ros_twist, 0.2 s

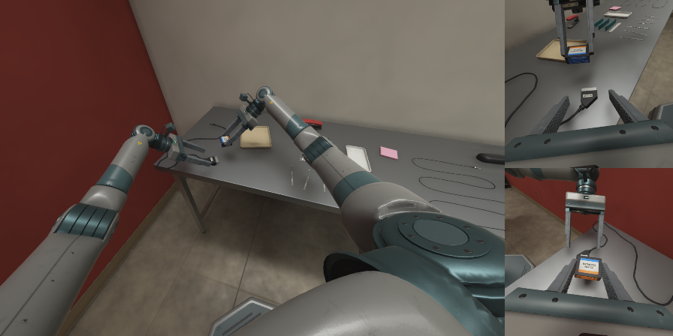R 766 -248 968, 13 73 -67, 98 -18 0, 60. L 761 -134 911, -5 -76 -64, -100 7 0, 97. Camera 129 -41 1431, 62 -34 -70, -48 -88 0

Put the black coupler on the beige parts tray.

right_twist: {linear: {x: 0.086, y: -0.206, z: -0.013}, angular: {x: -0.01, y: -0.03, z: -0.63}}
right_gripper: {position: 0.050}
left_twist: {linear: {x: 0.009, y: 0.171, z: 0.106}, angular: {x: -0.03, y: 0.02, z: 0.01}}
left_gripper: {position: 0.118}
